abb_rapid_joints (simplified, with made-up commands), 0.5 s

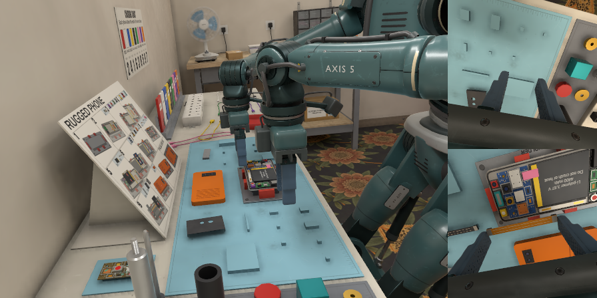R joints 67 21 -79 91 -112 92 -112, 455 -50 66, 0 0 -100, 0 100 0, 98. L joints 72 65 -79 116 81 -89 50, 401 284 124, 0 0 -100, 0 100 0, 40. Torso joints 370. Base. Camera 497 817 408, 0 -94 -35, -100 3 -9
T_ROB_R: MoveAbsJ [66.7,20.9,-79.0,91.1,-111.6,92.4,-112.5], v10, fine, tool0;
T_ROB_R: g_MoveTo 98.2;
T_ROB_L: MoveAbsJ [72.3,64.9,-78.5,115.9,81.0,-89.1,50.1], v10, fine, tool0;
T_ROB_L: g_MoveTo 40.1;
Set_torso [369.8];
Set_base [0.0,0.0,0.0];

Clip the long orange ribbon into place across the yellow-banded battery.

T_ROB_R: MoveAbsJ [65.8,11.2,-81.5,87.7,-113.7,92.0,-106.0], v150, fine, tool0;
T_ROB_R: g_MoveTo 95.8;
T_ROB_L: MoveAbsJ [72.3,65.0,-78.5,115.9,81.0,-89.0,50.0], v10, fine, tool0;
Set_base [-0.2,0.0,0.0];
